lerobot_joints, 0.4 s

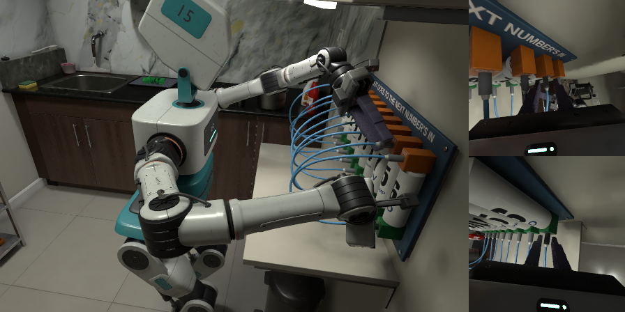R joints 117 65 -107 83 -50 61 -159, 585 -295 121, 43 59 -68, 0 -76 -65, 24. L joints 113 -4 -74 53 -82 57 -105, 584 -220 306, 43 -73 -53, -1 -59 80, 34. Torso joints 266. Base. Camera 326 -860 582, -10 87 -48, 99 14 4
{"right_j1.pos": 116.9, "right_j2.pos": 65.2, "right_j3.pos": -107.4, "right_j4.pos": 83.3, "right_j5.pos": -50.1, "right_j6.pos": 61.2, "right_j7.pos": -158.7, "right_grip.pos": 19, "left_j1.pos": 113.1, "left_j2.pos": -4.2, "left_j3.pos": -73.9, "left_j4.pos": 52.7, "left_j5.pos": -82.0, "left_j6.pos": 56.9, "left_j7.pos": -104.9, "left_grip.pos": 27, "t1.pos": 265.5, "forward.pos": 0.0, "left.pos": 0.0, "turn_left.pos": 0.0}

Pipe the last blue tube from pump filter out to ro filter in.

{"right_j1.pos": 117.3, "right_j2.pos": 65.5, "right_j3.pos": -107.3, "right_j4.pos": 83.5, "right_j5.pos": -50.3, "right_j6.pos": 61.8, "right_j7.pos": -158.3, "right_grip.pos": 31, "left_j1.pos": 113.3, "left_j2.pos": -3.7, "left_j3.pos": -73.9, "left_j4.pos": 53.3, "left_j5.pos": -82.0, "left_j6.pos": 57.5, "left_j7.pos": -104.4, "left_grip.pos": 31, "t1.pos": 265.5, "forward.pos": -0.2, "left.pos": 0.0, "turn_left.pos": 0.0}
